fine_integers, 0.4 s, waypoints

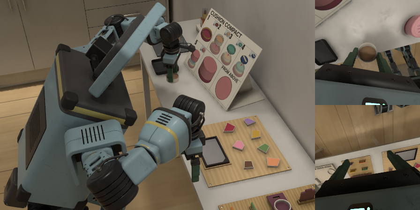R 337 -348 228, 0 0 -100, 0 100 0, 110. L 453 295 109, 0 0 -100, -51 -86 -1, 55. Base. Camera 74 -1259 1196, 15 77 -61, 97 -23 -5
33695,-34827,22764,2,31408,-14,11000,45297,29496,10889,-30254,8283,-52,5516,0,0,0

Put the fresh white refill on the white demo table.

33673,-34833,22740,3,31408,3,11000,47365,26101,4483,-28566,13128,-85,4521,9,25,0
